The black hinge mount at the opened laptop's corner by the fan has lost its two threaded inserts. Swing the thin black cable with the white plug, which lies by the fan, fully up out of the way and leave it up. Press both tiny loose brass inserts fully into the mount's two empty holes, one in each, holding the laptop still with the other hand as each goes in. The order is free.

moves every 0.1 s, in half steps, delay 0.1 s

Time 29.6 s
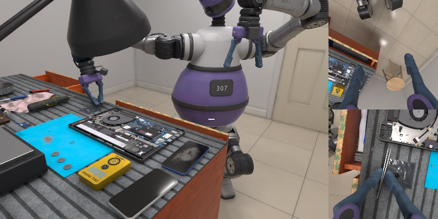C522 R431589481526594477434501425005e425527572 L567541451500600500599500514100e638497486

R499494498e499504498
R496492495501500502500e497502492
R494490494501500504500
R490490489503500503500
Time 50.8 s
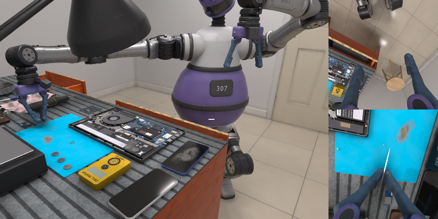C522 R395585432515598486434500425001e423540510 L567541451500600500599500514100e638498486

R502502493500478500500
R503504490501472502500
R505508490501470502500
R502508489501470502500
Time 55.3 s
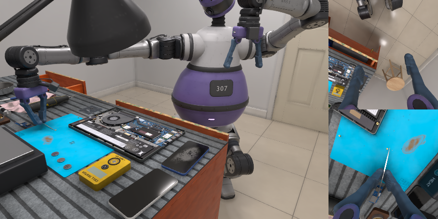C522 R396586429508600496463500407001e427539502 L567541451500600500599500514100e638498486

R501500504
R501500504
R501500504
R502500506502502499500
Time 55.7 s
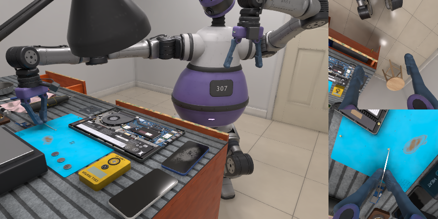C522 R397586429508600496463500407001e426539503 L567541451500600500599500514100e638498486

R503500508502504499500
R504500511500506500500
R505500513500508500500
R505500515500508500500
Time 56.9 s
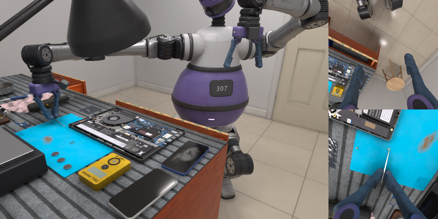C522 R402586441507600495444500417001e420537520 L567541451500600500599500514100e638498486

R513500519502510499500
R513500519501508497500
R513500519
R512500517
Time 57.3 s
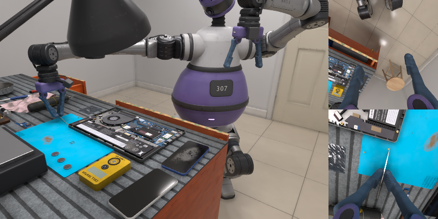C522 R405586445507600495439500420001e419536526 L567541451500600500599500514100e638498486

R512500515500500500500
R512500515
R512500517
R512500517
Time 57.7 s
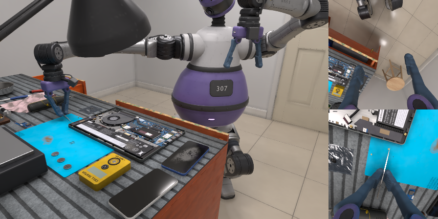C522 R408586448507600495439500420001e418535530 L567541451500600500599500514100e638498486

R512500517
R512500515
R509498514
R509498514
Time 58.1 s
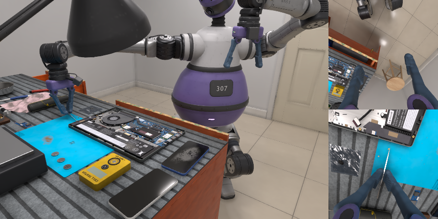C522 R410586451507600495439500420001e418534533 L567541451500600500599500514100e638498486

R509500512
R507500508
R505500507
R504500505
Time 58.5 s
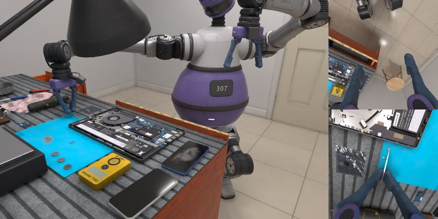C522 R412586454507600495440500420001e418533536 L567541451500600500599500514100e638498486

hold
hold
R500500500
hold
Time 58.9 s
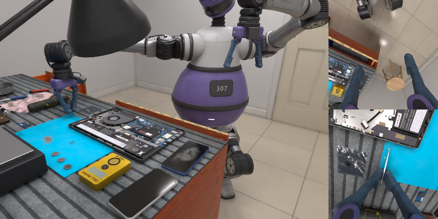C522 R412586454507600495439500420001e418533537 L567541451500600500599500514100e638498486

hold
R503500503
R505500507
R505500509
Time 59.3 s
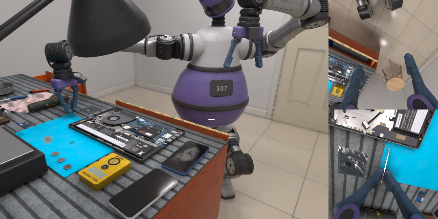C522 R413586455507600495439500420001e418532537 L567541451500600500599500514100e638498486

R505500507
R504500505
R504500505
R504500505
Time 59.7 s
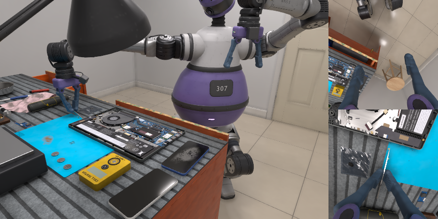C522 R414586456507600495439500420001e418532539 L567541451500600500599500514100e638498486

R504500505
hold
R501500502
R501500502
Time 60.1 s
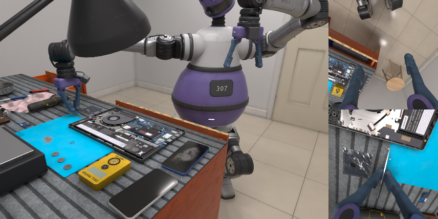C522 R414586457507600495440500420001e418532539 L567541451500600500599500514100e638498486

hold
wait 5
R499496498
R499494498
R495492493496500495500
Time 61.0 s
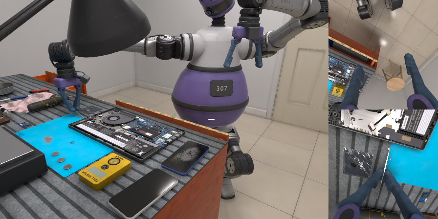C522 R414585457507600495440500420001e418532539 L567541451500600500599500514100e638498486

R493494486492500490500
R491498480490500489500
R491504476489500487500
R493510479489500487500
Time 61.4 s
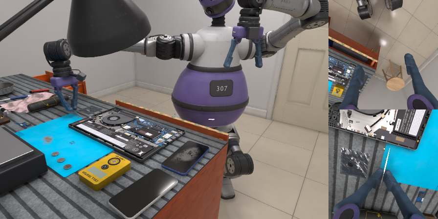C522 R413584454513599490439500420001e418532539 L567541451500600500599500514100e638498486

R495514485491500486500
R497514491491500486500
R498514494490500491500
R497510499494500496500
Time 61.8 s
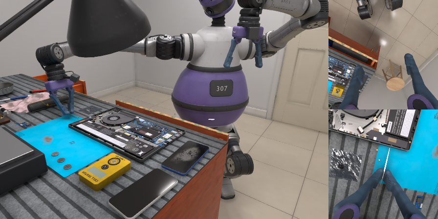C522 R412587451523596483440501420001e418533538 L567541451500600500599500514100e638498486

hold
R500502500
R502502499500500500510
R500500500500500500508
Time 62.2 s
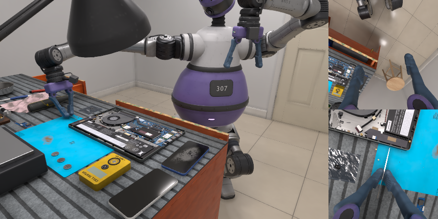C522 R411589450525595481440500420001e418532539 L567541451500600500599500514100e638498486

hold
hold
hold
R500500500499500498500
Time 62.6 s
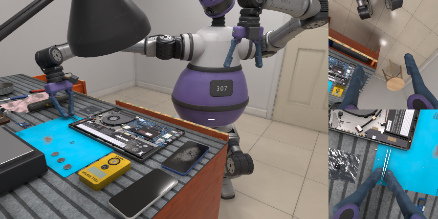C522 R411589450525595481440500420008e418532539 L567541451500600500599500514100e638498486

R500500500499500496500
R500500500497500497500
hold
hold
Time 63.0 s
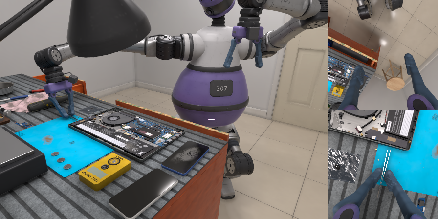C522 R411589450527594479440500420008e418532539 L567541451500600500599500514100e638498486

hold
R500500500500500500503
R500500500500500500503
R500500500500500500503
R500500500500500500497
hold
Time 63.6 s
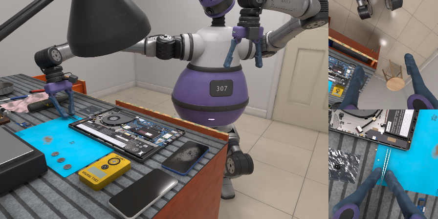C522 R411589450527594479440500420011e418532539 L567541451500600500599500514100e638498486

hold
R500500500500500500497
hold
R500500500500500500505
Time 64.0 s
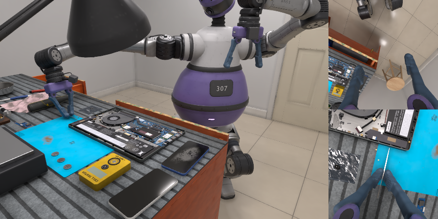C522 R411589450527594479440500420001e418532539 L567541451500600500599500514100e638498486

hold
hold
hold
hold
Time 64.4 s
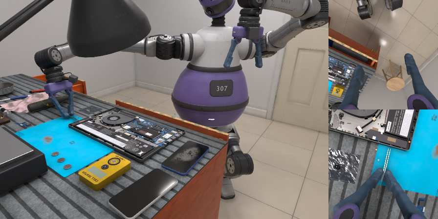C522 R411589450527594479440500420003e418532539 L567541451500600500599500514100e638498486

hold
hold
hold
R500500500500500500506
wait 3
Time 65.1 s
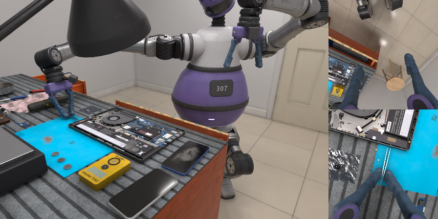C522 R411589450527594479440500420008e418532539 L567541451500600500599500514100e638498486

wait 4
R500500500500500500503
R500500500500500500503
R500500500500500500503
R500500500500500500495
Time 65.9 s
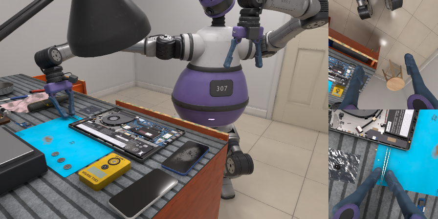C522 R411589450527594479440500420011e418532539 L567541451500600500599500514100e638498486

hold
hold
hold
hold
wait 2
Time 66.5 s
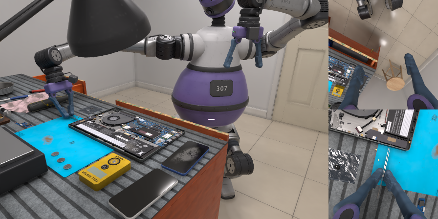C522 R411589450527594479440500420003e418532539 L567541451500600500599500514100e638498486

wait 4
R496496506503500501500
R491494510503502503500
R483492519505502507500e499502509
R479490529507500508500e500504519
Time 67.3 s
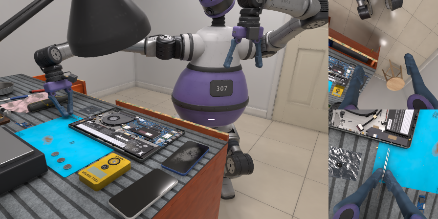C522 R409587453524595481439500421003e418532540 L567541451500600500599500514100e638498486

R479492535507500508500
R482496534507502508500
R490498525507502508500
R499500515505502507500
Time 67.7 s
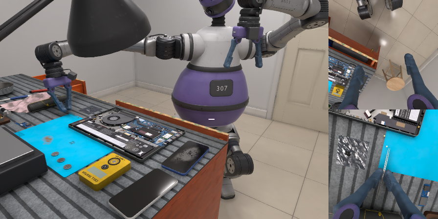C522 R406586459519597485438500421003e418532544 L567541451500600500599500514100e638498486

R503502508504502505500
R501502502
R502502499
hold
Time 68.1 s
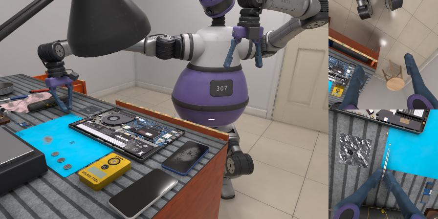C522 R406586460516598487438500422003e418531545 L567541451500600500599500514100e638498486

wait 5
R501502497
R503502497500498500500
R505502496
R505502496
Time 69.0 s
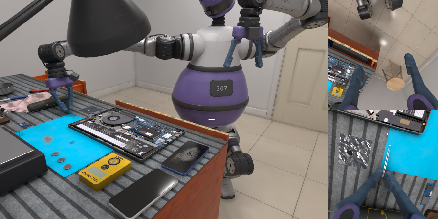C522 R407587460516598488438500421003e418531545 L567541451500600500599500514100e638498486

R505500496
R505500496
R505500496
R507500495
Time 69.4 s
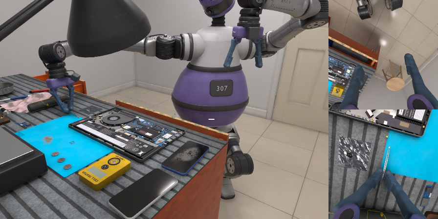C522 R408587459516598488438500421003e418532544 L567541451500600500599500514100e638498486

R509500495
R510500492
R511500490
R513500489
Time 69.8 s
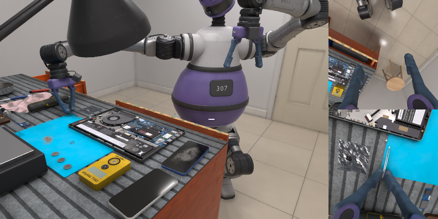C522 R410587458516598488438500421003e418532543 L567541451500600500599500514100e638498486

R514500491
R512500491
R510498492
R510498492
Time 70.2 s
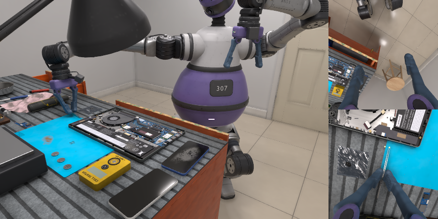C522 R413587455516598488438500421003e418532541 L567541451500600500599500514100e638498486

R508500493
R507502495
R505500496
hold
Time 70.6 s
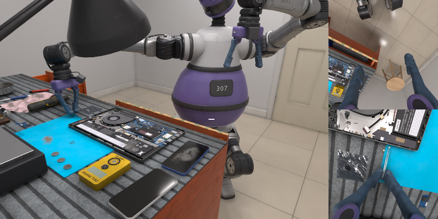C522 R414587454516598488438500421003e418532540 L567541451500600500599500514100e638498486

hold
R500500500
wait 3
R502500499
hold
R503500497
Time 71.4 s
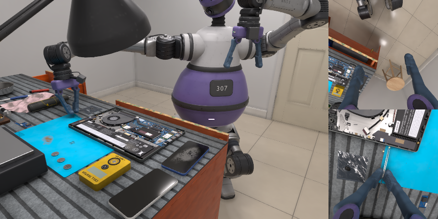C522 R415587454516598488438500421003e418532540 L567541451500600500599500514100e638498486

hold
R502500499
R502500499
hold
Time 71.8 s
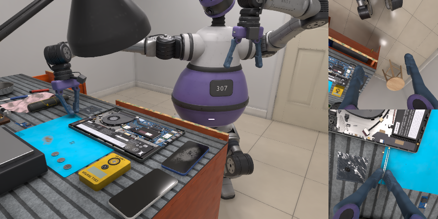C522 R415587454516598488438500421003e418532540 L567541451500600500599500514100e638498486

R502500499
hold
hold
hold
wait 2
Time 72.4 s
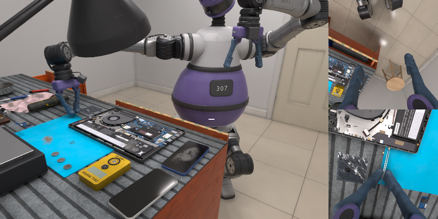C522 R415587454516598488438500421003e418532540 L567541451500600500599500514100e638498486

R500498500
R498496501
R498494501
R498490501
R498488501
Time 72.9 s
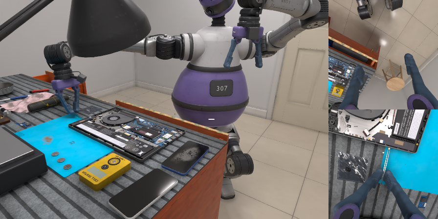C522 R415586454516598488438500421003e418532540 L567541451500600500599500514100e638498486

R499488503
R499492503
hold
hold
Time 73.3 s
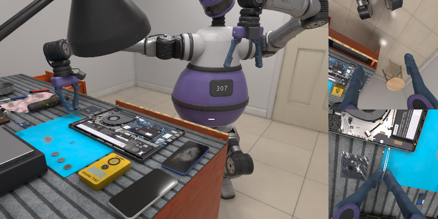C522 R415584454516598487438500421003e418532540 L567541451500600500599500514100e638498486

hold
hold
R502496499500490500500 L482500492495496510460
R502492499500478500500 L463502481491490522460
R504490501500466500500 L454504474488488526460
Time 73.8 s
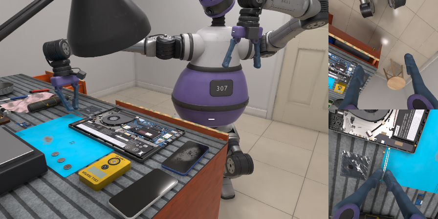C522 R415583454517598488443500418003e418532540 L565541449495600497598506517094e638498486

R508490499500456500500 L449506471488488526460
R513490500500448500500 L440510469489488527460e493514492
R519488500500442500500 L433516462487488530460e488518490
R530488500500438500500 L426526461487488530474e483526487
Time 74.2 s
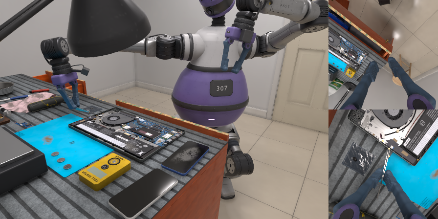C522 R417581454520598495475500403003e418533536 L552543442475596487593527524013e638501485

R540490498500432500500 L421536458486488531500
R550492497500426500500 L419548457486486531500
R562494495500422500500 L420558456486486533500
R568498495502422499500 L426568461484486533500
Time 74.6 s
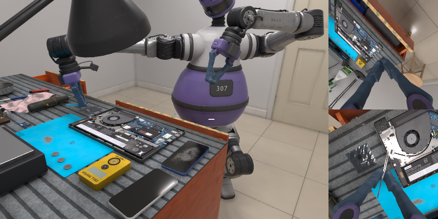C522 R429579453519598507536499407003e418535529 L533554432454584473579553530000e631511480

R571502496502424499500 L434572464484486531500e483546487
R569506496500424500500 L442572470484486531500e483544489
R564510496500428500500 L454572472486486531500e488544491
R554512496500434500500 L465566479487486530500e491544493
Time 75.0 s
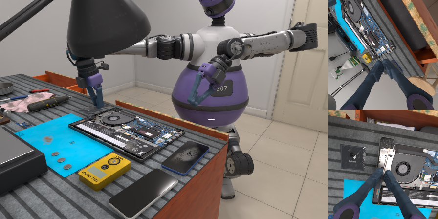C522 R442580452513598516578500437003e420536523 L521568425441570460564571530000e628519478

R541512496500440500500 L471556485487488530500e495548493
R531512497500444500500 L477546489487490528500
R523512498500450500500 L484538491488490526500
R515510499501460497500 L488528491488488526500
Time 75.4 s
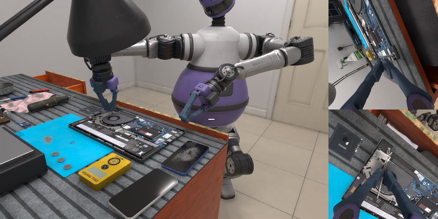C522 R451582452504598520598501478003e421538516 L515579422431552449544585528000e627531476

R508508499500470500500 L493518492489490523500
R504508499500484500500 L496514495492494513500e508574510
R503506501 L499512496e501546508
L499512498
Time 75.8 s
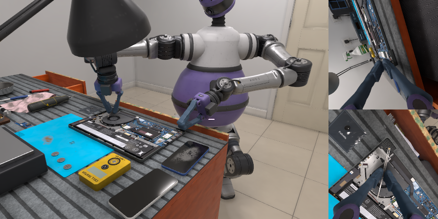C522 R453584452501598521600500497003e422539514 L514584421429539442531592525000e629553478

L500512500500500500500
L498510501
L499512498
hold
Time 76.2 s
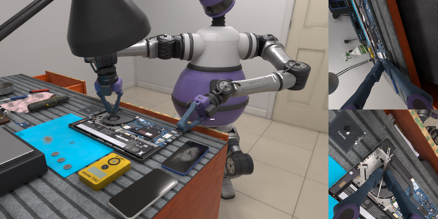C522 R453584452501598521600500496003e422539514 L513585421428539442530592524000e629555478

R499502498
hold
hold
hold
R499502504
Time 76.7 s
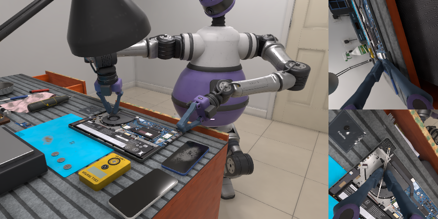C522 R453584452501598521600500496003e422539514 L513585421428539442530592524000e628555478

R500504511
R500504511
R498504505 L501508497
hold
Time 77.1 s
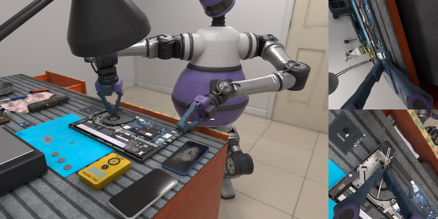C522 R453585454501598521600500496003e421538516 L513585421428539442530592524000e628555478

hold
R500500500
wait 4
R502502499
hold
hold
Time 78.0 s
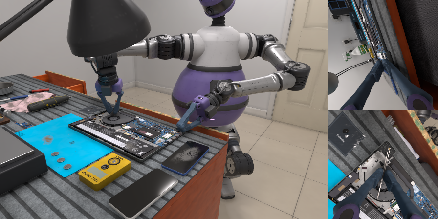C522 R453585454501598521600500496003e421538516 L513585421428539442530592524000e628555478

R500502500
hold
hold
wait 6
R498502501
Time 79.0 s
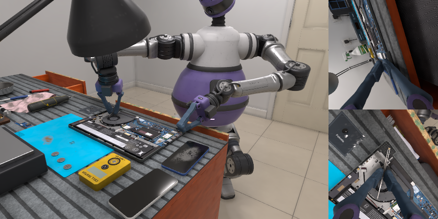C522 R453586454501598521600500496003e421538516 L513585421428539442530592524000e628555478

hold
hold
hold
R501502497
hold
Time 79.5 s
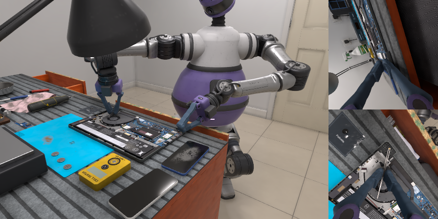C522 R453586454501598521600500496003e421538516 L513585421428539442530592524000e628555478

hold
R500502500
hold
hold
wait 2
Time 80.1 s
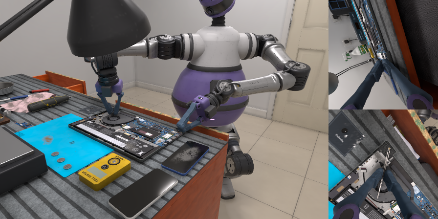C522 R453586454501598521600500496003e421538516 L513585421428539442530592524000e628555478

hold
hold
hold
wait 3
R497502499
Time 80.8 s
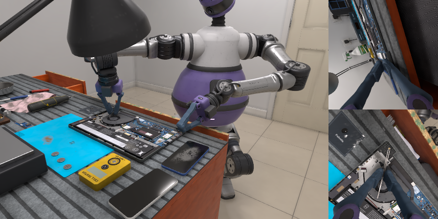C522 R453586454501598521600500496003e421538516 L513585421428539442530592524000e628555478

hold
hold
hold
hold
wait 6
